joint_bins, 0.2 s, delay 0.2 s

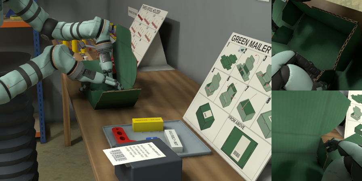R joints -3 7 -31 119 5 -75 89, 395 -66 47, 28 47 -84, 91 -42 6, 81, tips 12 -31 89, 19 111 88, 4 110 91. L joints 37 30 -43 98 76 -95 -8, 436 105 36, 17 34 -93, -10 94 32, 0, tips 14 -31 103, 18 -44 105, 4 -42 103. Torso joints 349. Base. Camera 284 -1376 446, 16 94 -29, 99 -17 0

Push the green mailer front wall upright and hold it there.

131 122 124 123 118 116 141 254 128 128 128 128 128 128 128 128 128 128 128 128 127 127 129 127 0 128 128 128 128 128 128 128 128 128 129 128 128 128
